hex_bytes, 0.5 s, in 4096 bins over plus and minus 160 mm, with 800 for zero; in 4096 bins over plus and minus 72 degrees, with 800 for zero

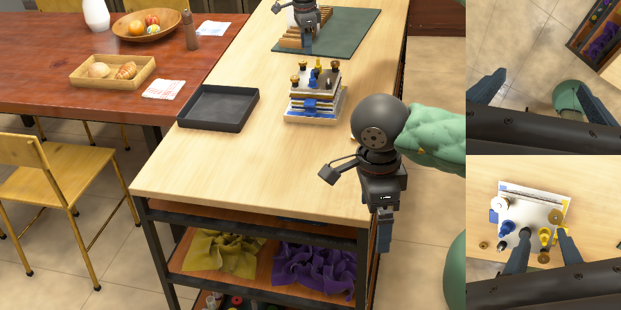R 137 727 1476, 0 100 -1, -11 1 99, 42. L 165 666 648, 0 100 0, 0 0 100, 110. Base. Camera 927, -8 60 80, 99 13 0

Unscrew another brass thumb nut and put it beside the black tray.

86990C8C47FB8018E09E58057FE804800800800000800800800
